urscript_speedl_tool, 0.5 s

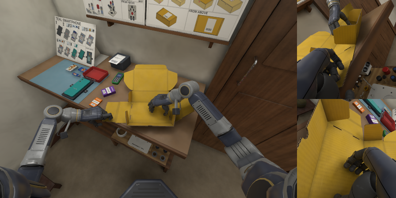R 57 570 382, 0 100 1, -95 0 32, 57, tips 15 10 124, 21 82 125, 4 82 125, -13 83 122, -27 85 109. L -225 593 331, 41 90 13, -86 43 -26, 29, tips 16 -17 107, 16 -77 107, 6 -44 75, -10 -40 67, -21 -39 60. Base. Head 0 50. Camera 587, 0 77 64, 100 0 0

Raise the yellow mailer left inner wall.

speedl(in_tool([0.000, 0.000, 0.000, 0.00, 0.00, 0.00]), a=5) # right
rq_move(112) # right
set_thumb([0.001, 0.004, 0.002]) # right
set_index([0.000, 0.000, 0.000]) # right
set_middle([0.000, 0.000, 0.000]) # right
set_ring([0.000, 0.000, 0.000]) # right
set_little([0.000, 0.000, 0.000]) # right
speedl(in_tool([-0.012, -0.042, -0.015, -0.02, 0.00, 0.03]), a=5) # left
rq_move(179) # left
set_thumb([0.000, 0.000, 0.000]) # left
set_index([0.000, 0.000, 0.000]) # left
set_middle([0.000, 0.000, 0.000]) # left
set_ring([0.000, 0.000, 0.000]) # left
set_little([0.000, 0.000, 0.000]) # left
set_base([0.000, 0.000, 0.000])
set_head([0.00, 0.00])
